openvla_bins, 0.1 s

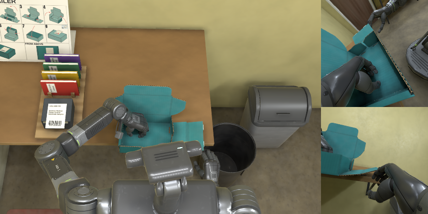R 158 215 1758, -41 -42 81, 30 -90 -32, 36, tips 15 20 124, 21 71 125, 4 72 125, -12 73 122, -28 79 109. L -106 117 1765, -17 49 86, -98 -3 -18, 23, tips 15 -28 125, 21 -65 126, 4 -66 125, -12 -67 122, -27 -68 110. Base. Camera 2420, 5 -49 -87

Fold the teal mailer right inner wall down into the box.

122 118 118 131 125 120 81 129 132 127 128 125 128 128 126 128 128 128 128 128 128 128 128 128 128 128 128 128 81 128 128 128 128 128 128 128 128 128 128 128 128 128 128 128 128 128 128
